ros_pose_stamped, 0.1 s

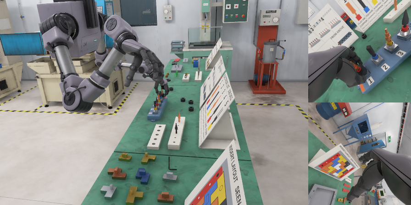R 482 -506 443, 3 -57 -82, 96 -23 19, 96, tips 15 -12 123, 26 105 124, 5 106 125, -16 106 122, -40 102 103. L 369 394 63, -1 0 -100, -99 17 1, 33, tips 15 -25 124, 23 -73 125, 5 -71 126, -11 -40 63, -27 -38 57. Base. Camera 670 -1210 666, -20 90 -38, 98 19 -6
right_pose: {position: {x: 0.4824, y: -0.5057, z: 0.4429}, orientation: {x: 0.765, y: 0.569, z: -0.169, w: 0.250}}
right_gripper: {position: 0.0960}
right_thumb: {thumb_x: 0.0150, thumb_y: -0.0120, thumb_z: 0.1231}
right_index: {index_x: 0.0259, index_y: 0.1054, index_z: 0.1244}
right_middle: {middle_x: 0.0050, middle_y: 0.1062, middle_z: 0.1253}
right_ring: {ring_x: -0.0161, ring_y: 0.1062, ring_z: 0.1217}
right_little: {little_x: -0.0397, little_y: 0.1020, little_z: 0.1032}
left_pose: {position: {x: 0.3687, y: 0.3935, z: 0.0629}, orientation: {x: 0.644, y: -0.765, z: -0.004, w: 0.004}}
left_gripper: {position: 0.0325}
left_thumb: {thumb_x: 0.0147, thumb_y: -0.0245, thumb_z: 0.1240}
left_index: {index_x: 0.0229, index_y: -0.0733, index_z: 0.1253}
left_middle: {middle_x: 0.0050, middle_y: -0.0708, middle_z: 0.1256}
left_ring: {ring_x: -0.0114, ring_y: -0.0404, ring_z: 0.0629}
left_little: {little_x: -0.0271, little_y: -0.0377, little_z: 0.0569}
base: {forward: 0.0000, left: 0.0000, turn_left: 0.000}

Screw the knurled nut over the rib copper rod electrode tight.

right_pose: {position: {x: 0.4827, y: -0.5058, z: 0.4431}, orientation: {x: 0.765, y: 0.569, z: -0.170, w: 0.250}}
left_pose: {position: {x: 0.3704, y: 0.3924, z: 0.0629}, orientation: {x: 0.810, y: -0.587, z: -0.004, w: 0.001}}
left_gripper: {position: 0.0343}
left_thumb: {thumb_x: 0.0147, thumb_y: -0.0225, thumb_z: 0.1240}
left_index: {index_x: 0.0229, index_y: -0.0723, index_z: 0.1253}
left_middle: {middle_x: 0.0050, middle_y: -0.0722, middle_z: 0.1257}
left_ring: {ring_x: -0.0114, ring_y: -0.0404, ring_z: 0.0639}
left_little: {little_x: -0.0271, little_y: -0.0377, little_z: 0.0579}
base: {forward: 0.0000, left: -0.0002, turn_left: 0.000}
